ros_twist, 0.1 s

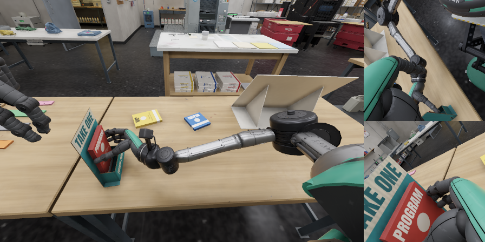R 473 75 130, 20 96 -20, 98 -21 -1, 94, tips 15 -8 124, 20 101 125, 4 101 126, -12 95 122, -28 96 106. L 352 155 342, 4 4 -100, 37 93 5, 96, tips 16 13 123, 23 -104 125, 6 -106 125, -10 -40 66, -22 -39 60. Base. Camera 115 -33 493, 69 -31 -66, -38 -92 3

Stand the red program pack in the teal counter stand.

right_twist: {linear: {x: 0.000, y: 0.000, z: 0.000}, angular: {x: 0.00, y: 0.00, z: 0.00}}
right_gripper: {position: 0.089}
right_thumb: {thumb_x: -0.002, thumb_y: -0.091, thumb_z: -0.010}
right_index: {index_x: 0.001, index_y: 0.061, index_z: -0.010}
right_middle: {middle_x: 0.000, middle_y: 0.041, middle_z: 0.000}
right_ring: {ring_x: -0.001, ring_y: 0.024, ring_z: -0.005}
right_little: {little_x: 0.000, little_y: 0.000, little_z: 0.000}
left_twist: {linear: {x: 0.000, y: 0.000, z: 0.000}, angular: {x: 0.00, y: 0.00, z: 0.00}}
left_gripper: {position: 0.096}
left_thumb: {thumb_x: 0.000, thumb_y: 0.000, thumb_z: 0.000}
left_index: {index_x: 0.000, index_y: 0.000, index_z: 0.000}
left_middle: {middle_x: 0.000, middle_y: 0.000, middle_z: 0.000}
left_ring: {ring_x: 0.000, ring_y: 0.000, ring_z: 0.000}
left_little: {little_x: 0.000, little_y: 0.000, little_z: 0.000}
cmd_vel: {linear: {x: 0.000, y: 0.000}, angular: {z: 0.00}}
